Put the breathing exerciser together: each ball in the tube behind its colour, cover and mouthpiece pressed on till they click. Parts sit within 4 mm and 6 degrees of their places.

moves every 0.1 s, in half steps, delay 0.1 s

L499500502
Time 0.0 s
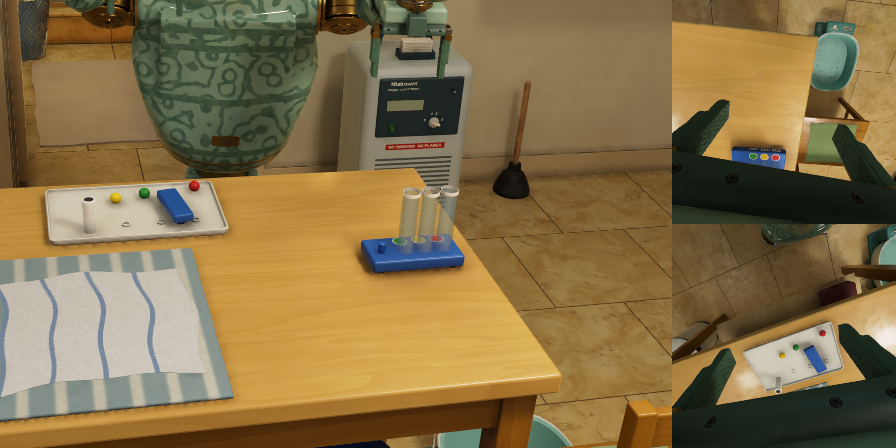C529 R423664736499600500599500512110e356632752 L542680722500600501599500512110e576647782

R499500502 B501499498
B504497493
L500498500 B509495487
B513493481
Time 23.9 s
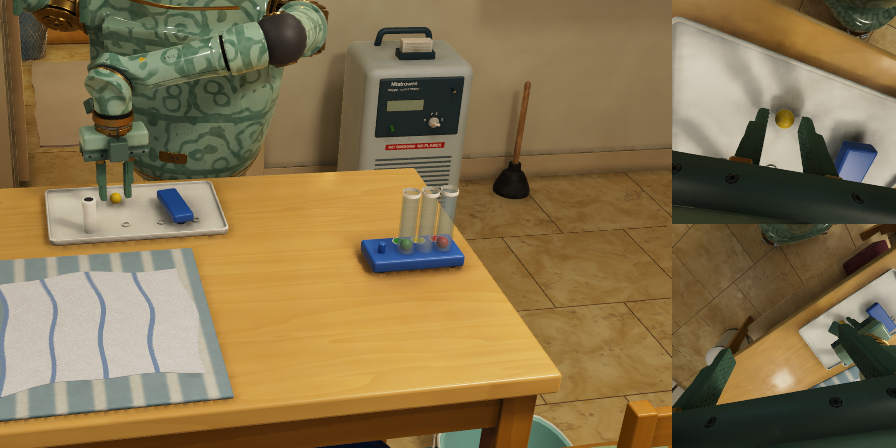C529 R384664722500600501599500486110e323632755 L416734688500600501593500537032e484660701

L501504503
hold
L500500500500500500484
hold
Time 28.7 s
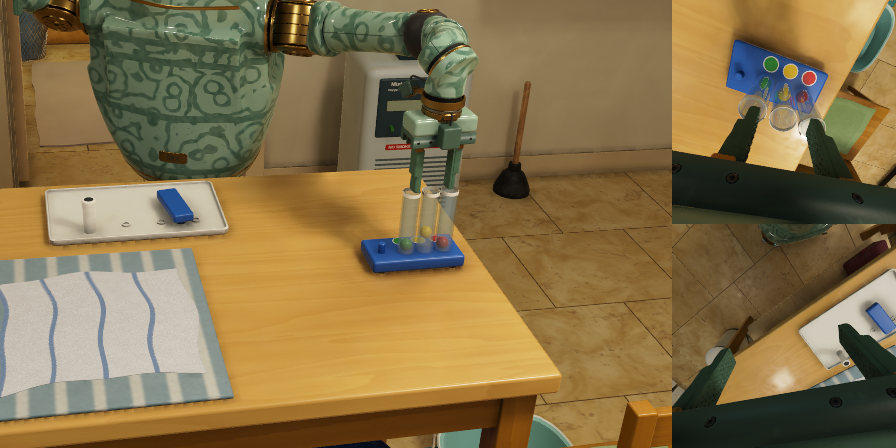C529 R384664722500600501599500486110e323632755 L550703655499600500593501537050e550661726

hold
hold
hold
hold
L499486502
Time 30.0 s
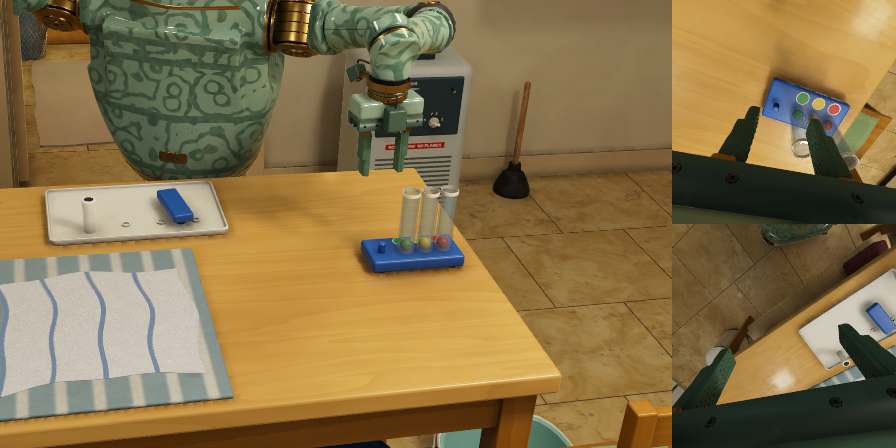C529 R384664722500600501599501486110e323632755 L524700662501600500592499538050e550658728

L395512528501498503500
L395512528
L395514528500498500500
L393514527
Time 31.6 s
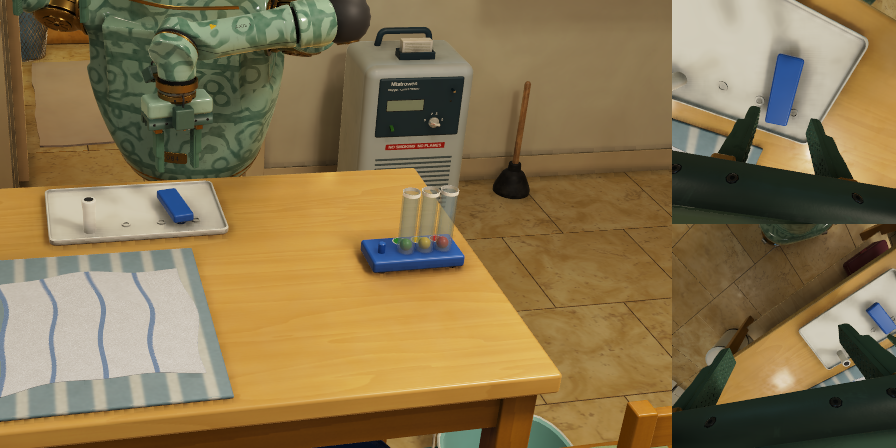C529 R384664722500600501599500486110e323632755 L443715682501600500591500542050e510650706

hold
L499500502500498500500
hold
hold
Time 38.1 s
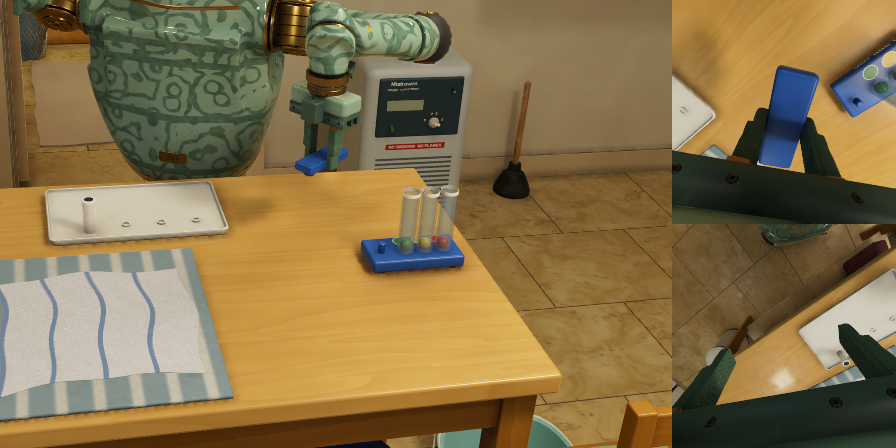C529 R384664722500600501599500486110e323632755 L510701667500600500575500434035e550663726

L594482473500536500500
L595484471499536497500
L593484470499538497500
L592484472499538497500
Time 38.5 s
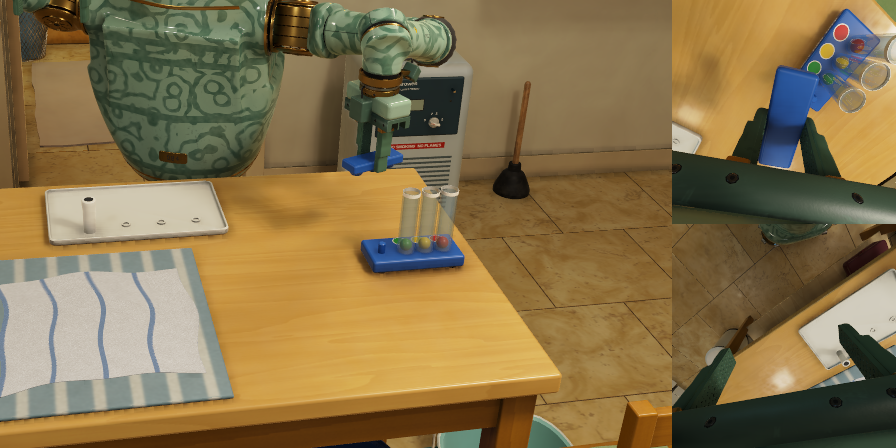C529 R384664722500600501599500486110e323632755 L531697661499600500554500416035e551665726

L589488472498536499500
L578498475498532499500
L550514485499524497500
L520522493499516497500
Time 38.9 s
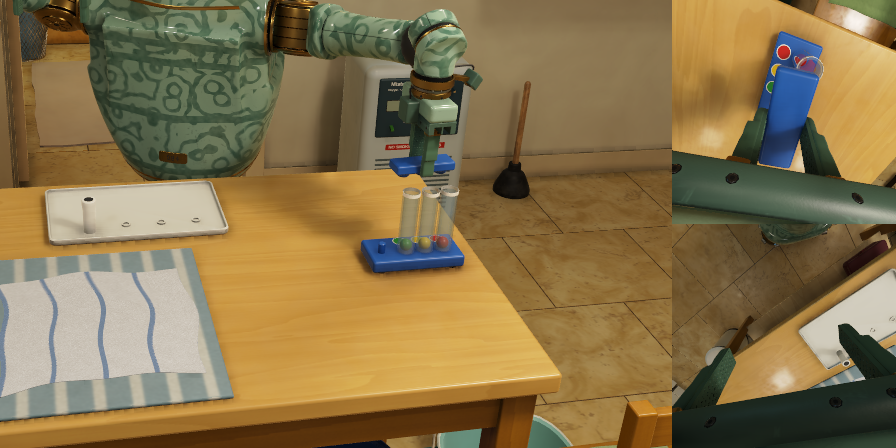C529 R384664722500600501599500486110e323632755 L548696656499600500531501405035e548666723

L504514498
L500504500
hold
hold
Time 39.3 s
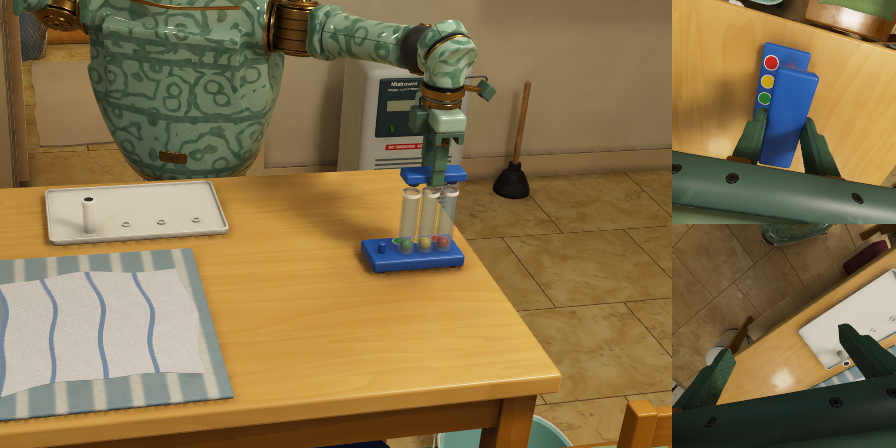C529 R384664722500600501599500486110e323632755 L550699655500600500526500403035e549667723

L498508499500502500500
L497516498
L498520499
L500520500
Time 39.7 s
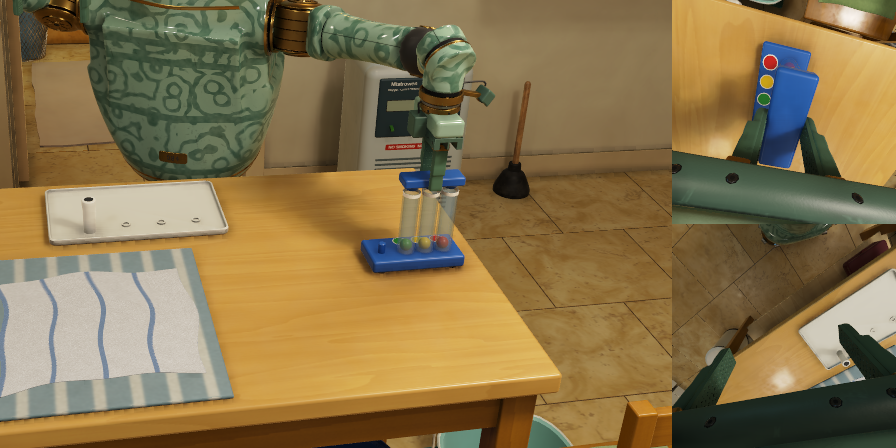C529 R384664722500600501599500486110e323632755 L549702655500600500525500403035e549669723

L499520502
L499520502
L498524499
L498530499
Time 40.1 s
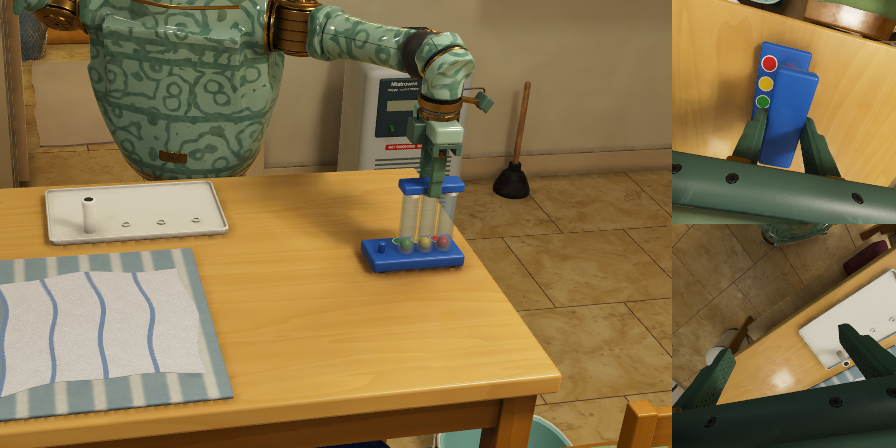C529 R384664723500600500599500486110e323632755 L550704655500600499525499403035e549670724

hold
L499530502
L499530502502500501500
hold
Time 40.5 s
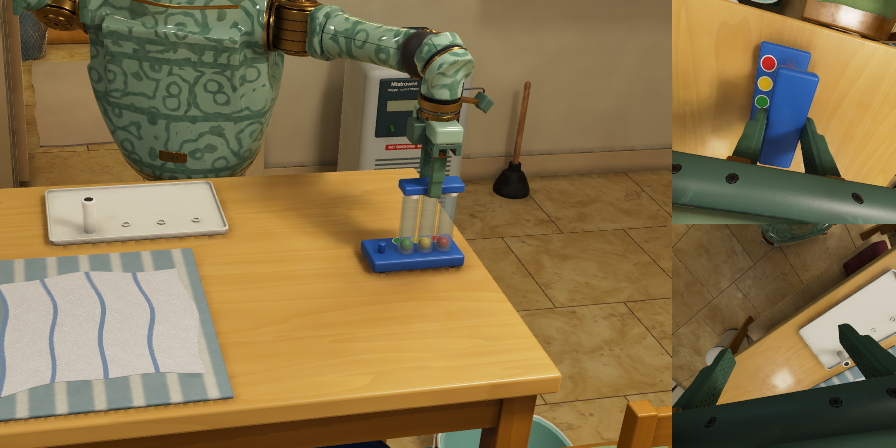C529 R384664723500600501599500486110e323632755 L550704655500600499526499403035e550670724

hold
L498520499
L499510502
L499500502
L499492502
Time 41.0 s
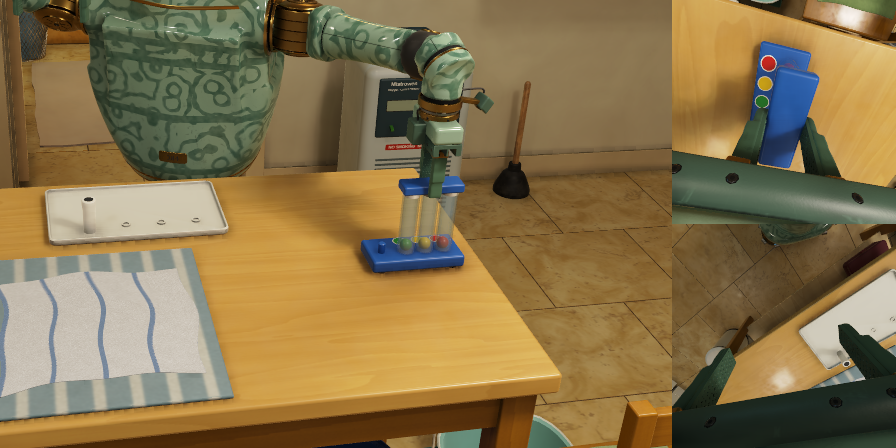C529 R384664723500600501599500486110e323632755 L550704655500600499526499403035e550670724

L499490502
hold
hold
L499496502
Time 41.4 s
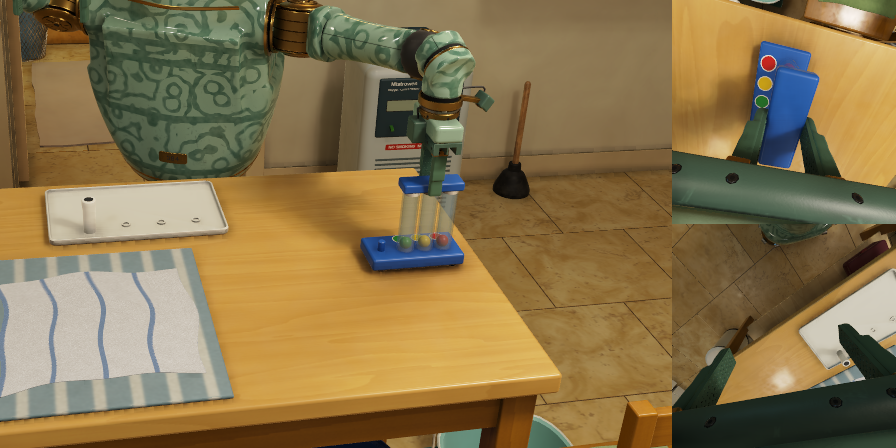C529 R384664723500600501599500486110e323632755 L550703655500600500525500403035e549670724

L499498502
L499502502
L499508502
hold
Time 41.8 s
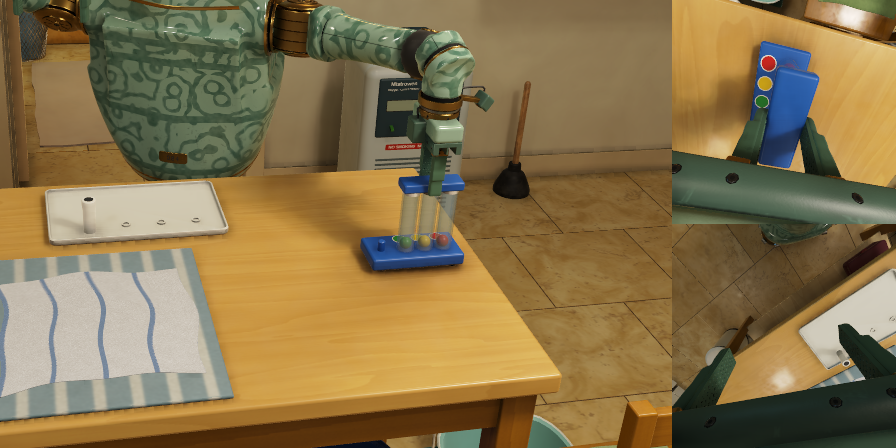C529 R384664722500600501599500486110e323632755 L549703655500600500525500403035e549670724

L499500502500500500515
hold
hold
L502500501
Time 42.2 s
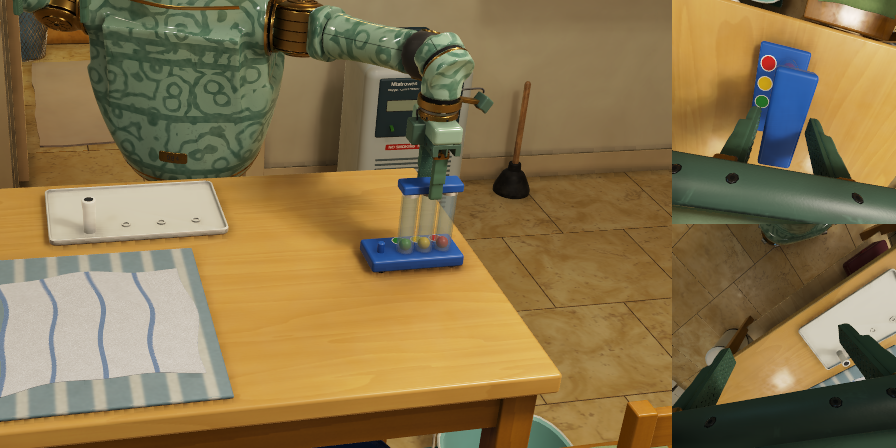C529 R384664722500600501599500486110e323632755 L549704655500600500525500403050e550670724

hold
hold
hold
L499486502500498500500
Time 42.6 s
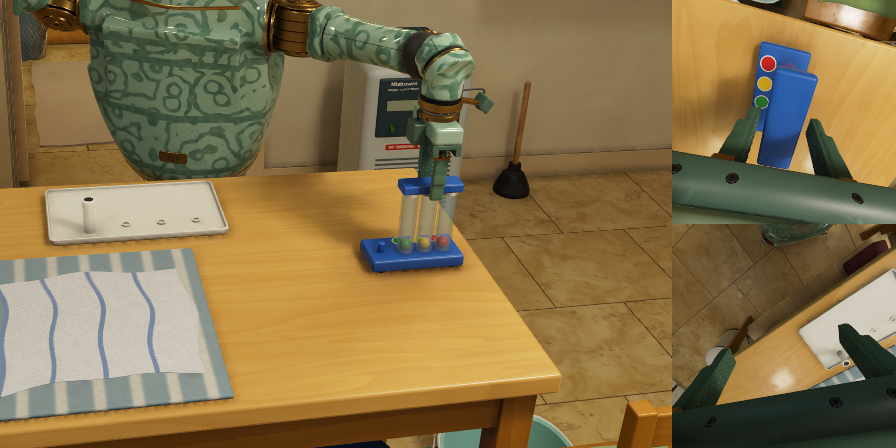C529 R384664722500600501599500486110e323632755 L550704655500600500525500403050e550670724

L495470502500494500500
L483448502500488500500
L464436503500482500500
L433450506500478500500
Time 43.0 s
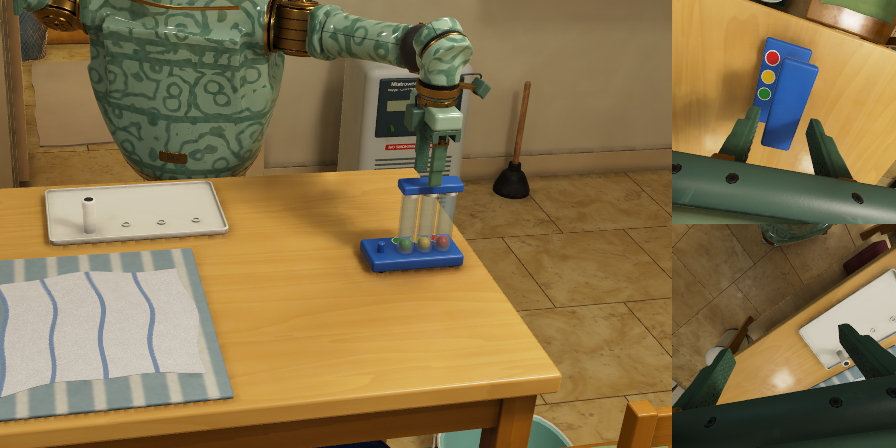C529 R384664722500600501599501486110e323632755 L546694655500600500534500406050e547665723

L408476508500478500500
L398498506502478501500
L393510506502476501500
L393514506502476501500
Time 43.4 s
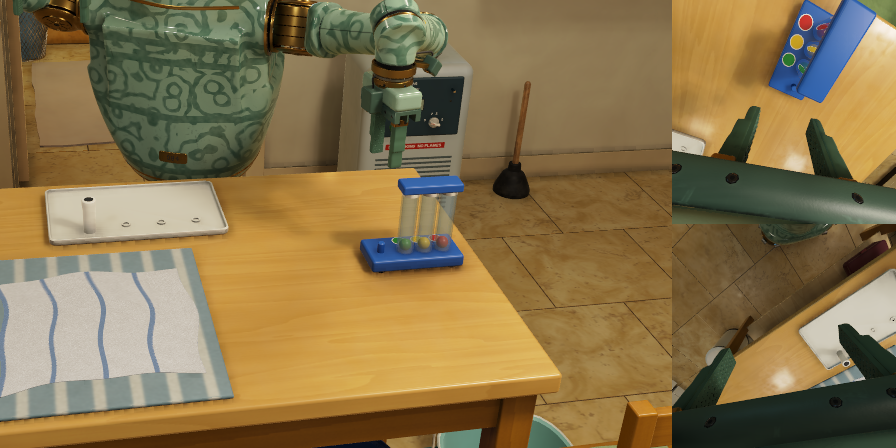C529 R384664722500600501599501486110e323632755 L525692656500600500550500413050e545661721

L390514507500478500493
L392514508499478502500
L393514506501476503500
L394512504501476503500
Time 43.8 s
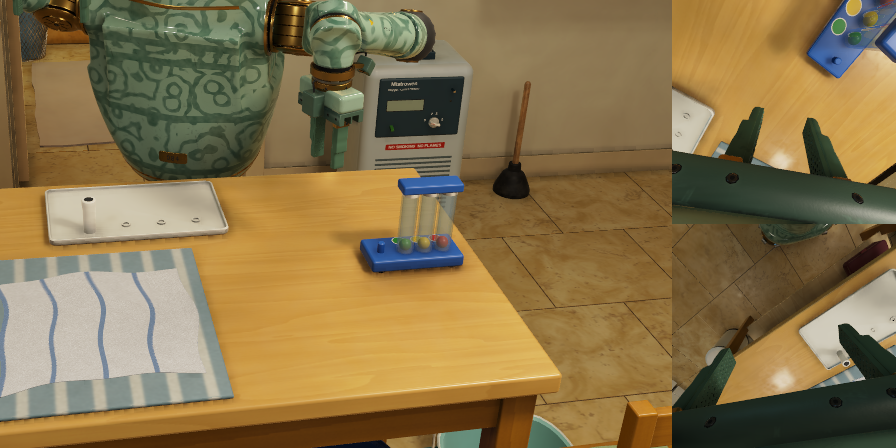C529 R384664723500600501599501486110e323632755 L502695657500600500564500423043e538659716

L391514505499478502500
L393514506499478502500
L394514509502476501500
L395514507502476501500
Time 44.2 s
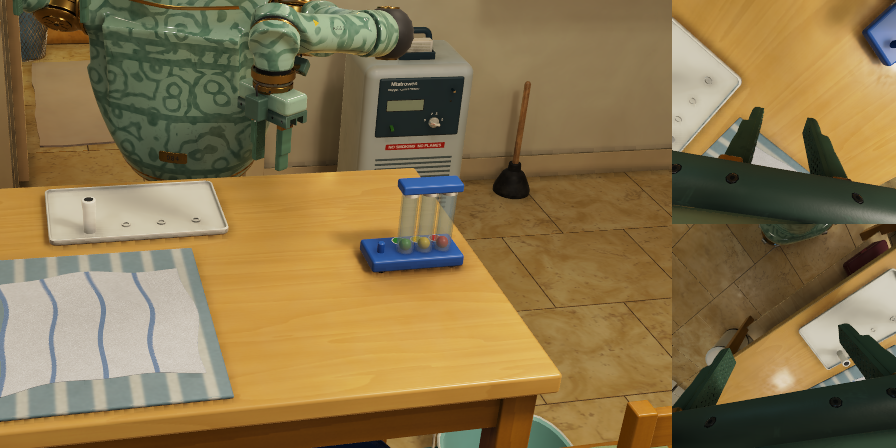C529 R384664723500600501599501486110e323632755 L481698658500600500575500434043e530657712

L393512506499478502495
L393512506499478502500
L395512507499478502500
L395514507499476502500
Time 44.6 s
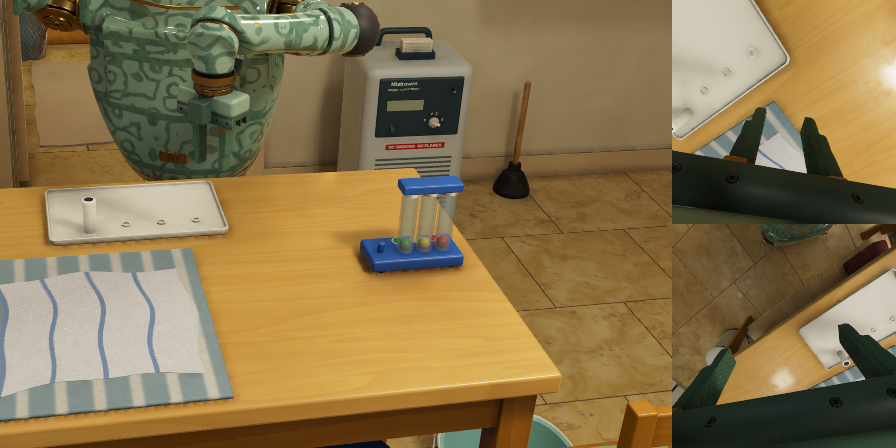C529 R384664722500600501599501486110e323632755 L455701659500600500586500450038e511654705

L395514507500476500500
L394512504500478500500
L393512506499478502500
L393514506499476502500
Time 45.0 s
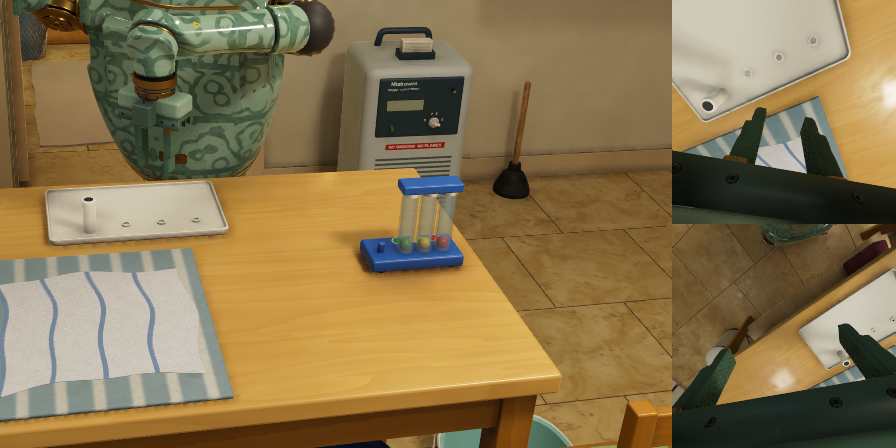C529 R384664722500600501599501486110e323632755 L432704660500600501594500466038e490653702

L398514506499478502500
L407522505499478502500
L425532503499480502500
L455534502497486501500
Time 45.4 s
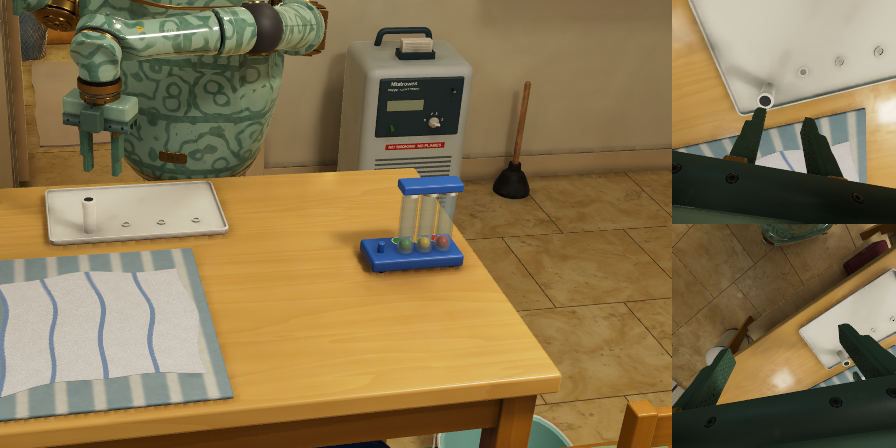C529 R384664723500600501599500486110e323632755 L412710661500600501598500482038e470657704

L484528500497492501500
L498514499
L502504501
hold
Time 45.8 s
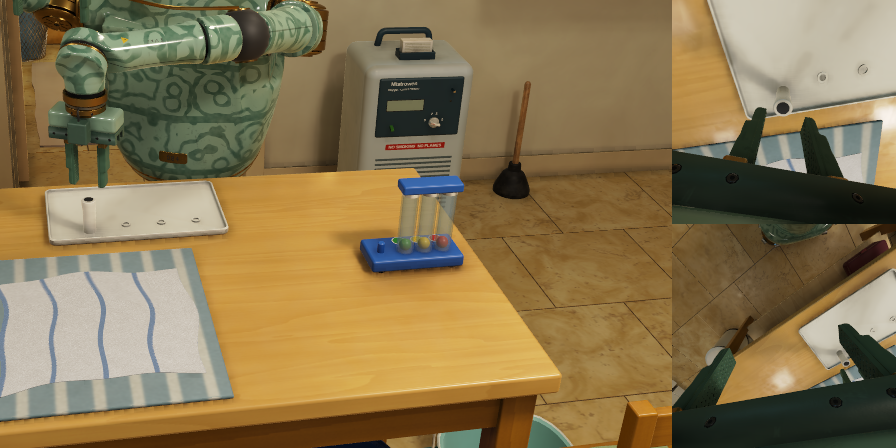C529 R384664722500600501599500486110e323632755 L410714662500600500599500485038e468659704

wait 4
L502498501
hold
hold
hold
L500508500
L498520499503500499500
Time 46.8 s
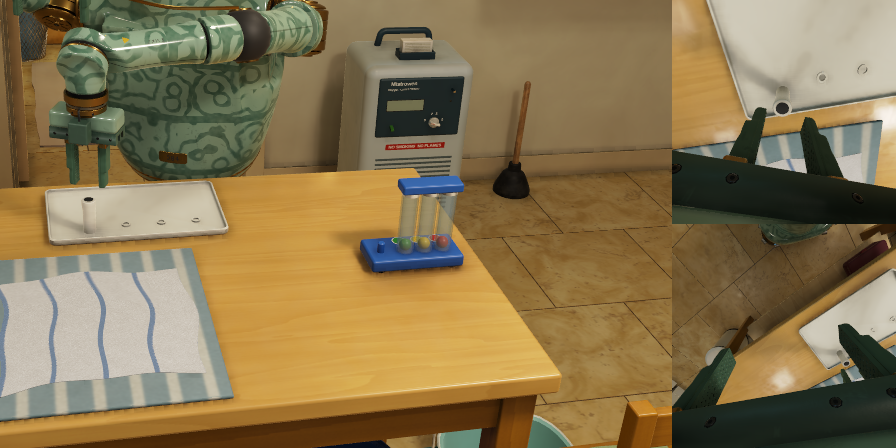C529 R384664722500600501599500486110e323632755 L410714661500600500599500485038e469660704

L497534501
L497544501500500500500
L499538502
L502524501
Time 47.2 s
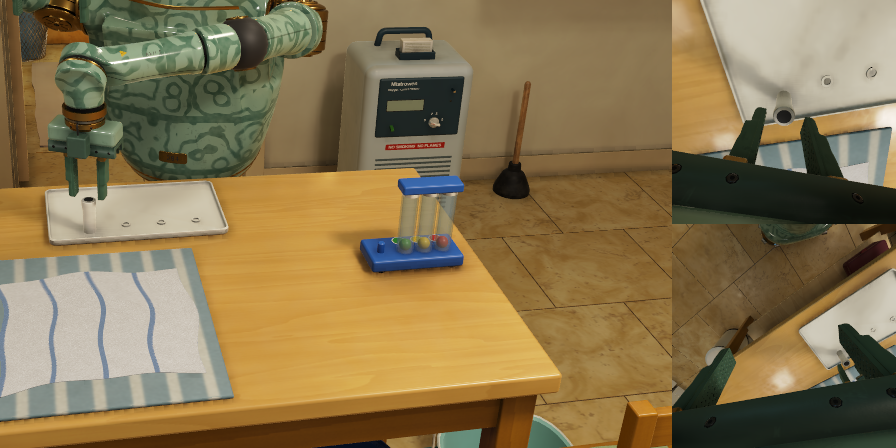C529 R384664722500600501599500486110e323632755 L410722661500600501599500485038e468664703

L502512501
hold
hold
L499498502500500500462
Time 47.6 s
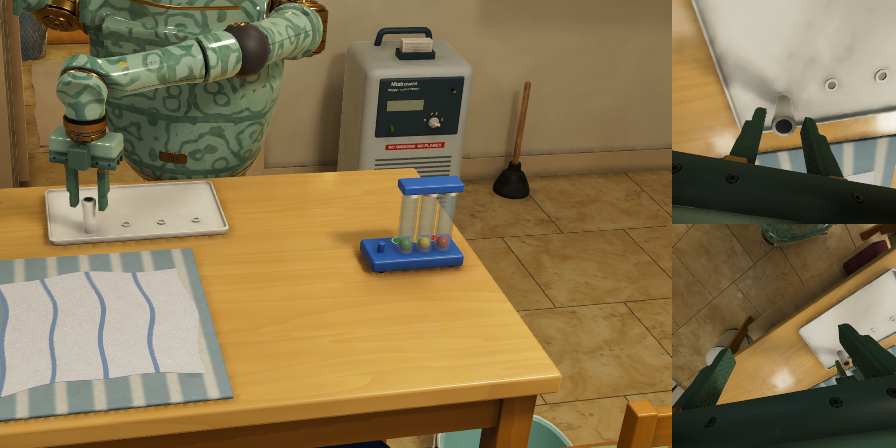C529 R384664722500600501599500486110e323632755 L410724661500600501599500485038e469665703

hold
hold
L502498501
hold
hold
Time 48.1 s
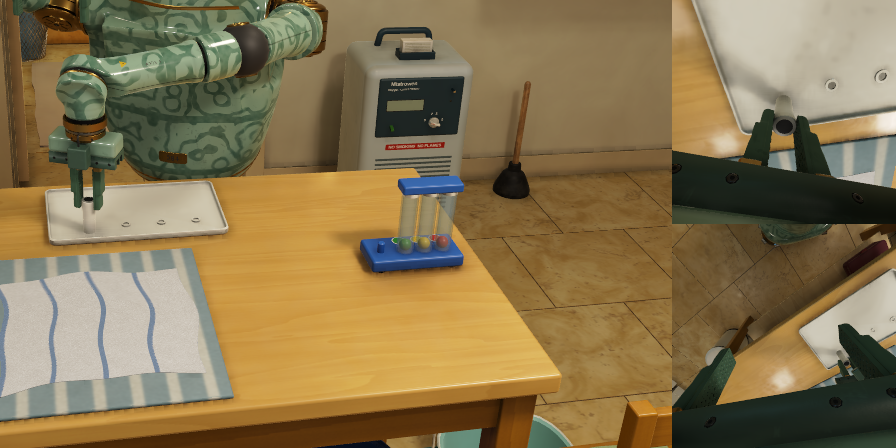C529 R384664722500600501599500486110e323632755 L410724661500600501599500485022e469665703

hold
L502486501498494499500
L504470500497488501500
L519448499499480502500
L538434498500472500500
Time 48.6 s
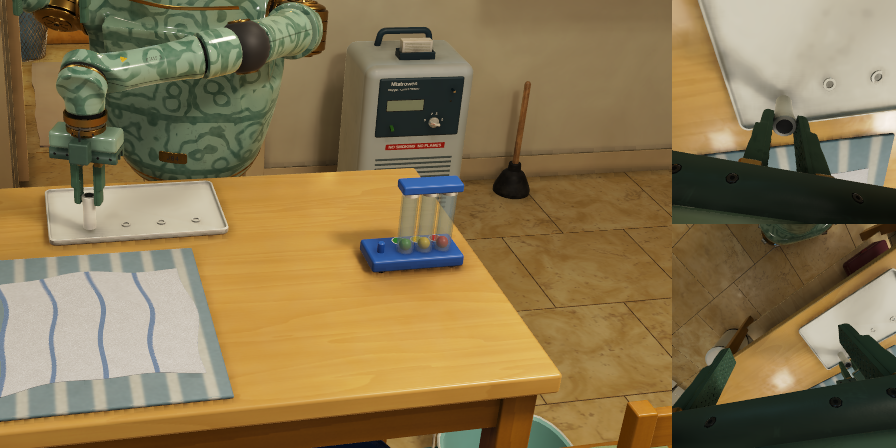C529 R384664722500600501599500486110e323632755 L410720661500600499600500492022e471661703

L565444495500464500500e559448501
L585464493502462501500
L595476490502462501500
L598484489501464498500
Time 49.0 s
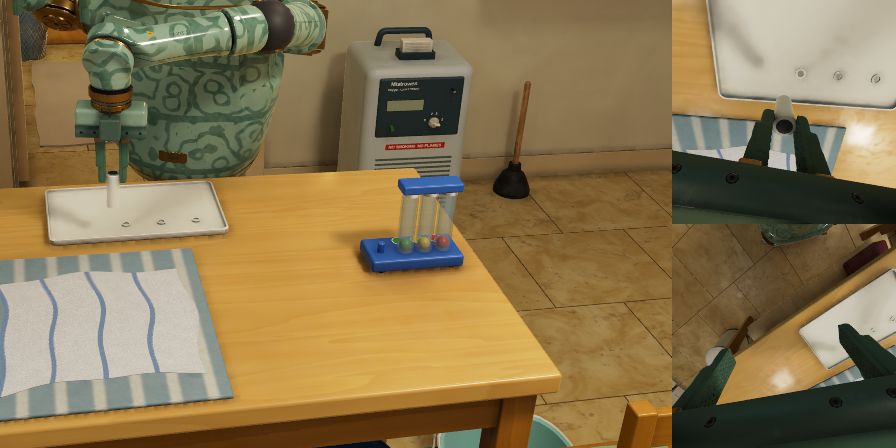C529 R384664723500600501599500486110e323632755 L425709660499600499598501518022e486652703

L599486492501464498500
L599484492500462500500
L600486490502462501500
L598486489502462501500
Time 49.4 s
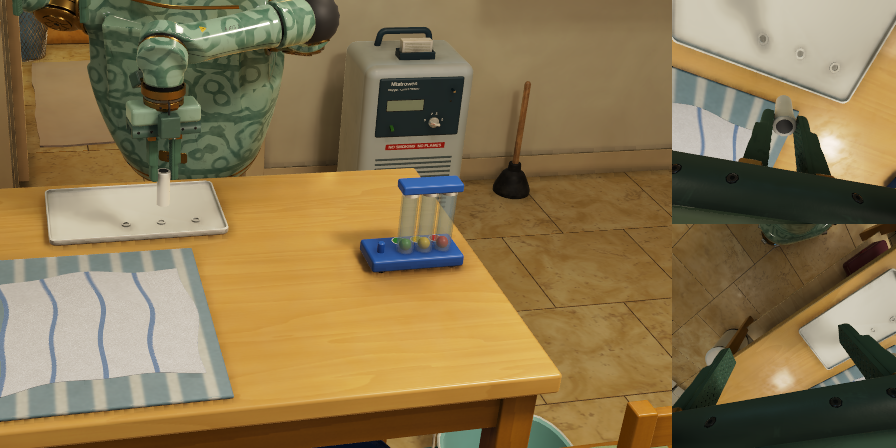C529 R384664722500600501599500486110e323632755 L444707658500600499591501541022e500649704

L597486491501462498500
L597486491501462498500
L597484491500464500500
L597484491500464500500
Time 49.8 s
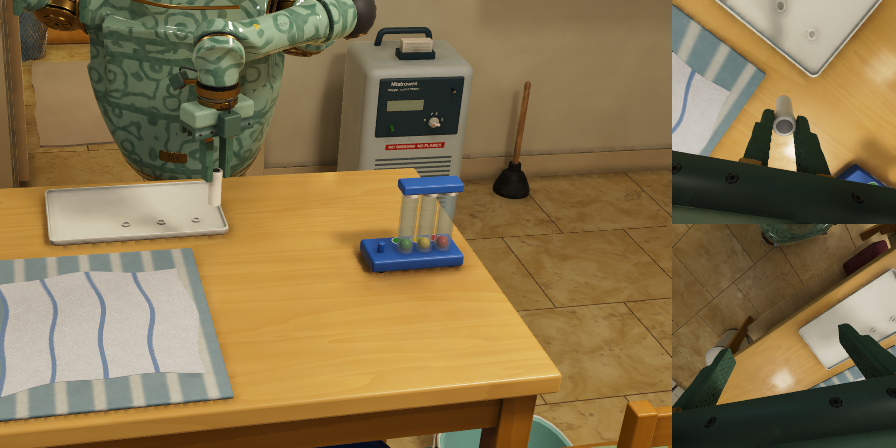C529 R384664723500600501599500486110e323632755 L468704655499600500573500568022e518646710

L597484491501462498500e551506520
L597484491500462500500e552508522
L597486491500464500500e545502523
L597486491500464500500e539506520
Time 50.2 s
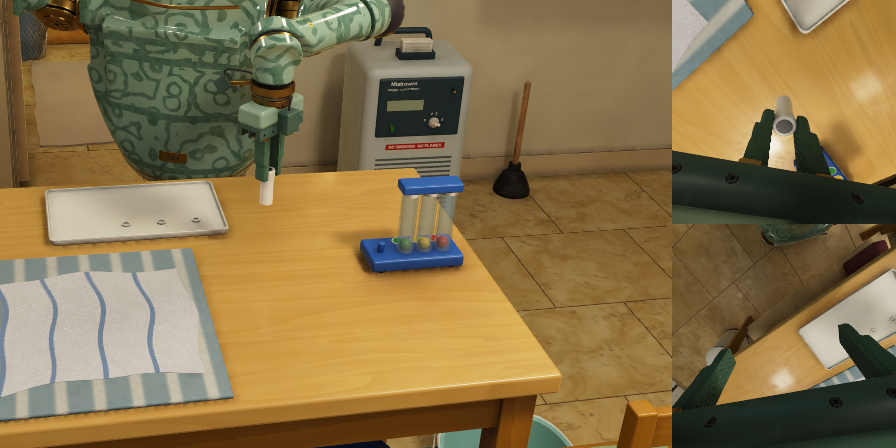C529 R384664722500600501599500486110e323631755 L489701653499600500551501586022e529647715

L595486490499462497500e535514515
L596486488499462497500
L597486491500462500500
L598488493500464500500
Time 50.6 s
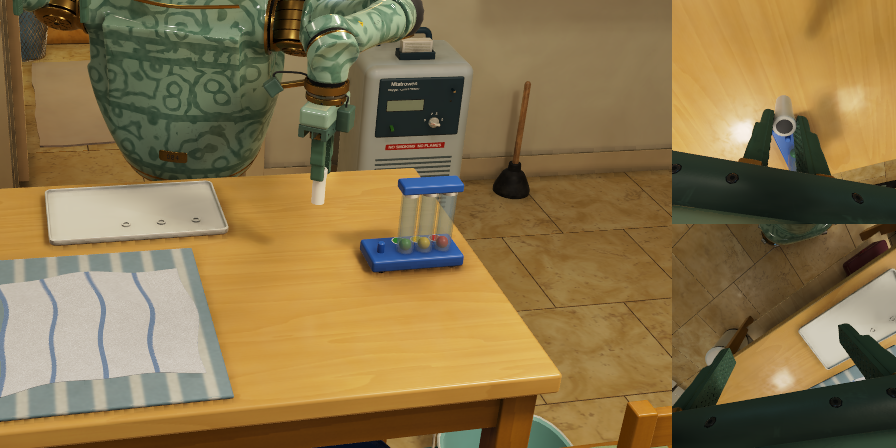C529 R384664722500600501599500486110e323631755 L510698650500600500525500597022e536649719

L593500498500466500500
L583514503498466499500e530522512
L561518507499474497500e527526513
L537516507501484498500e517516507
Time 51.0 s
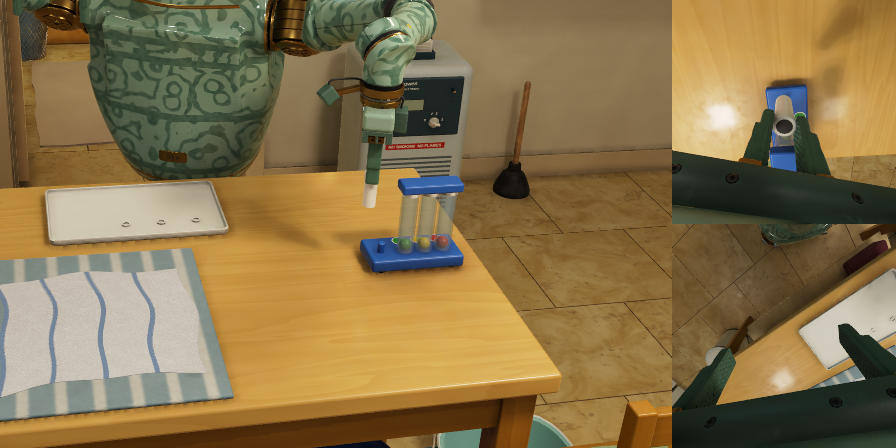C529 R384664722500600501599500486110e323632755 L529699650500600500499500600022e542653722

L516508504e507506504
Le501498503
hold
hold
